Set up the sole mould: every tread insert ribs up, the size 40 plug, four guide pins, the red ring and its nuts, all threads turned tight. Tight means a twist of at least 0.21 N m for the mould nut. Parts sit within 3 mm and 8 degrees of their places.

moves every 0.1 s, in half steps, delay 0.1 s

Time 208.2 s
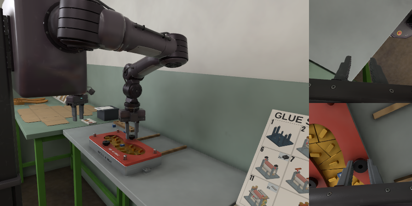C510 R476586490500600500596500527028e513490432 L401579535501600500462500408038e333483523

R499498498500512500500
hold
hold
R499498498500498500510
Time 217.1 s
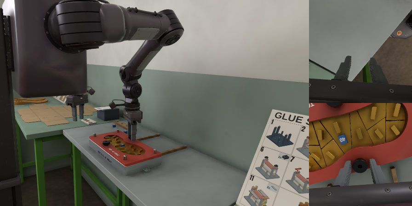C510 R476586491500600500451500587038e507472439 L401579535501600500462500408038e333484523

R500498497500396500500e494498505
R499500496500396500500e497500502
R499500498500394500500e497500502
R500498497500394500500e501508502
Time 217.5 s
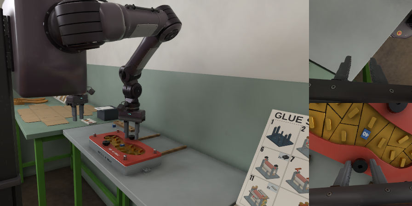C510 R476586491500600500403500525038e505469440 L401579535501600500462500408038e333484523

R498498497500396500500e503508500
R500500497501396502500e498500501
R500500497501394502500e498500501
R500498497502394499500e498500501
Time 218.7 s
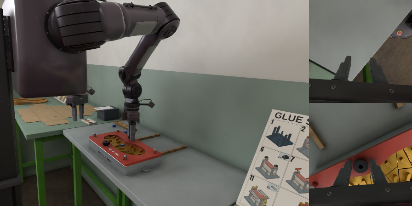C510 R476586491500600500528500404038e504467440 L401579535501600500462500408038e333484523

hold
R499498498
R499498498502504499500
R499498498502526499500
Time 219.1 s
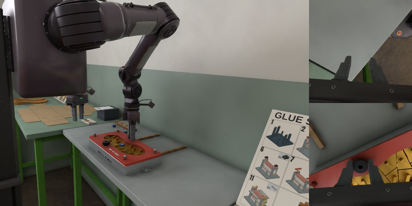C510 R476586490500600499528499404029e504467441 L401579535501600500462500408038e333484523

R499498498501552502500
R499498498501576502500
R499498498500596500500
R499498498500604500500
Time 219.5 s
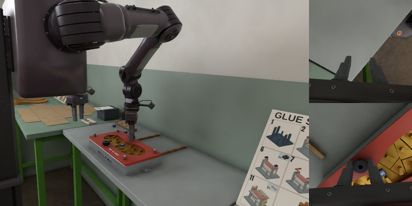C510 R476586490500600500492500400029e506471439 L401579535501600500462500408038e333484523

R499498498500604500500
R499498498500606500500
R499498498502606499500
R499498498502606499500
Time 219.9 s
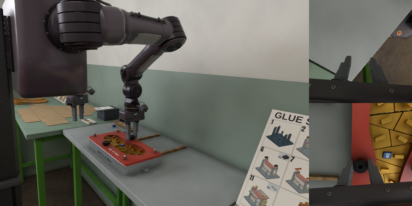C510 R476586490500600499423500437029e510479436 L401579535501600500462500408038e333484523

R499498498500604500500
R499498498500604500500
R499498498502606499500
R499498498502606499500
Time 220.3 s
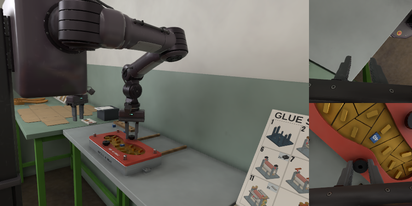C510 R476586490500600499401500512029e512487434 L401579535501600500462500408038e333484523

R499498498500604500500e499512498
R499498498500604500500e497500502
R499498498500606500500e498498501
R499498498500606500500e498502501
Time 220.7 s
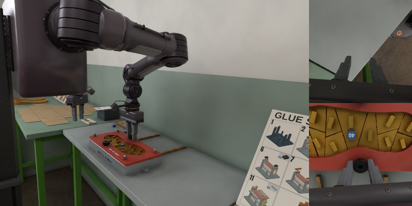C510 R476586490500600500440500580029e513490433 L401579535501600500462500408038e333483523

R499498498500604500500e498502501
R499498498500606500500e497496505
R499498498500606500500e498498501
R499498498500606500500e498500501
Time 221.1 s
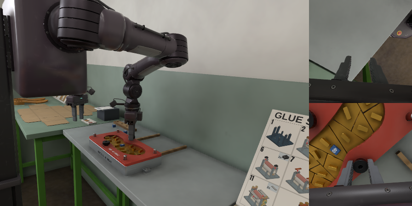C510 R476586490500600500517500599029e513490432 L401579535501600500461500408038e333484523

R499498498500606500500e498500501
R499498498500604500500e497496505
R499498498500602500500
R499498498500586500500e497504502
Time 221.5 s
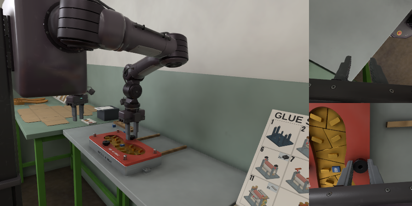C510 R476586491500600500583500556029e513490432 L401579535501600500462500408038e333484523

R499498498500564500500e497488505
R499498498500534500500
R499498498500512500500
hold
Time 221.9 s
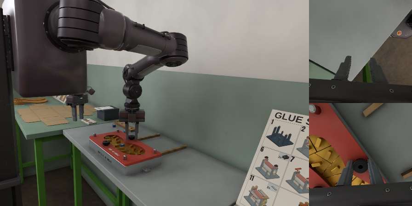C510 R476586491500600500599500510029e513490433 L401579535501600500462500408038e333483523

hold
R499498498500498500510
R499498498500498500509
hold
hold
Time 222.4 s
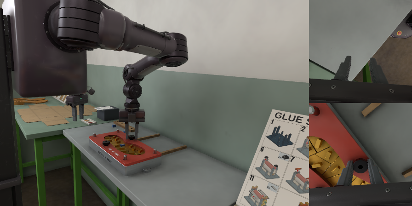C510 R476586491500600500600500509030e512490433 L401579535501600500462500408038e333483523

R499500496500496500500
R501500494500474500500
R502498496500448500500
R500498497500424500500
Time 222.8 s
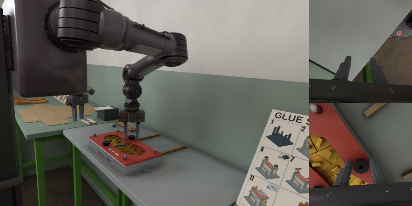C510 R476586491500600500598500518038e512490433 L401579535501600500462500408038e333483523

R500498497500404500500e493466511
R499498498502396499500
R498498497502396499500
R499498496500394500500e486466514
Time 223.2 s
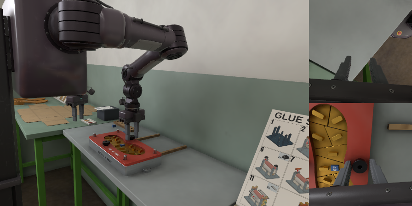C510 R476586491500600500565500576038e511483435 L401579535501600500462500408038e333484523

R500498497500394500500
R500498497500396500500
R500500497500396500500e480464516
R499498498501394502500
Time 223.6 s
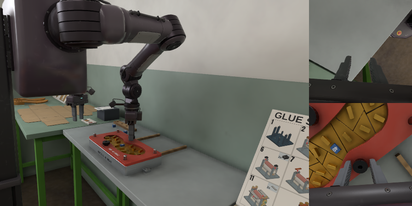C510 R476586490500600500490500600038e509476437 L401579535500600500462500408038e333483523

R500498497500394500500e485476510
R500498497500396500500e492494506
R500498497500396500500e497498502
R500498497500396500500e498502501
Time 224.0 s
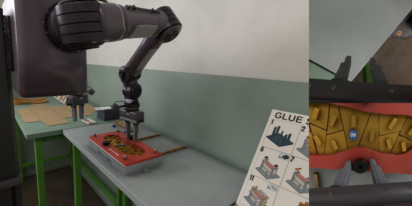C510 R476586491500600500421500561038e506470439 L401579535501600500462500408038e333483523

R499500496500394500500e497500502
R499498498501394502500e495498504
R499498498500394500500e497500502
R500498497500396500500e498502501
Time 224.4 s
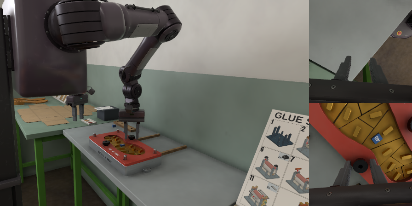C510 R476586491500600500401500485038e505470440 L401579535501600500462500408038e333483523

R500498497500396500500e498500501
R499500496500394500500e498500501
R499500496500394500500e500502500
R500498497500396500500e501506502
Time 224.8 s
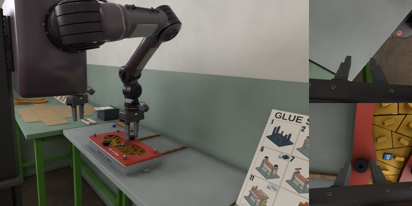C510 R476586491500600500443500418038e505469440 L401579535501600500462500408038e333484523

R499498498500398500500e495498504
R499500498500414500500
R499498496500436500462
R500496497500466500500
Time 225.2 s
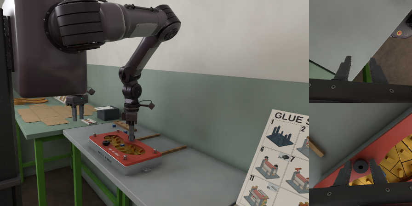C510 R476586491500600500513500401038e504468440 L401579535500600500462500408038e333484523

R500500497500490500500
R500500497
hold
hold
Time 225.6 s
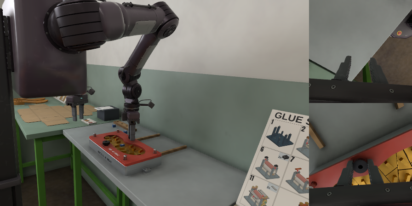C510 R476586490500600500528499404028e503467441 L401579535501600500462500408038e333484523

R499498498501504502500
R499498498501524502500
R499498498500552500500
R499498498500580500500
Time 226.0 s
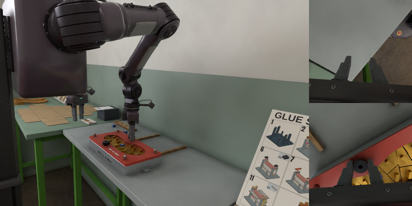C510 R476586490500600500515500401028e504468440 L401579535501600500462500408038e333484523

R499498498500602500500
R499498498500610500500
R499498498500612500500
R499498498500612500500
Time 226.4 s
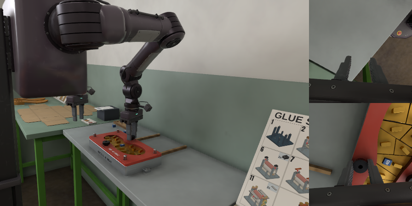C510 R476586491500600499442499419028e508475438 L401579535501600500462500408038e333484523

R499498498502612499500
R499498498502612499500
R499498498500612500500
R499498498500612500500
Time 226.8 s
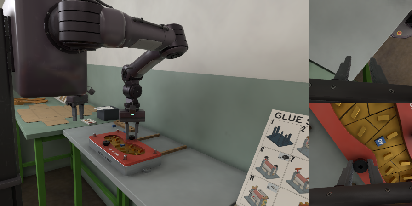C510 R476586491500600500400500491028e511483435 L401579535501600500462500408038e333484523

R499498498500612500500
R499498498500610500500e501524494
R499498498500610500500e499510498
R499498498500612500500e497502502
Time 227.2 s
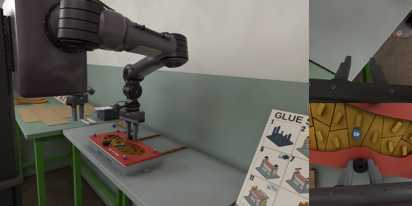C510 R476586491500600500428500569028e513490432 L401579535501600500462500408038e333484523

R499498498500612500500e498500501
R499498498500612500500e497496505
R499498498500608500500e495502507
R499498498500590500500e495500507
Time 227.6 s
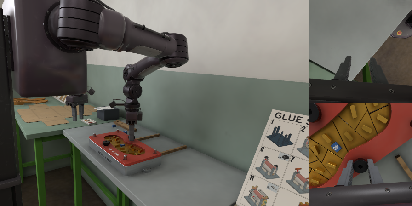C510 R476586490500600500505500600028e513491432 L401579535501600500462500408038e333483523

R499498498500570500500e497494505
R499498498500560500500
R499498498500560500500e495500507
R499498498500560500500e497492505
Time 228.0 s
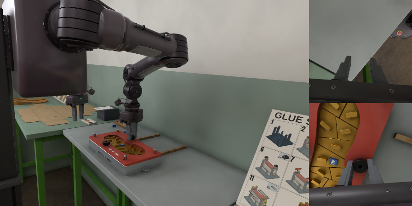C510 R476586490500600500556500583028e513491432 L401579535501600500462500408038e333483523

R499498498500560500500
R500498497500562500500
R500498497500562500500e498498501
R501500494500560500500
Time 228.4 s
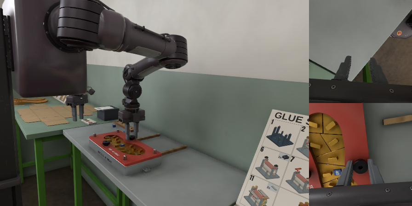C510 R476586491500600500587500550029e513492432 L401579535501600500462500408038e333483523

R500500497500556500500e498500501
R500500497500546500500e497496505
R500498497500534500500e495490509
R500498497500518500500
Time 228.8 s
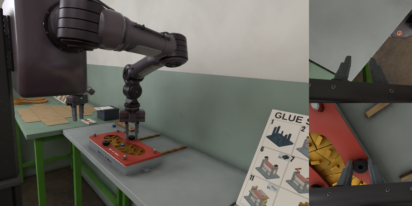C510 R476586491500600500599500515029e512490433 L401579535501600500462500408038e333483523

hold
hold
R500498497500502500510
R500498497500502500509
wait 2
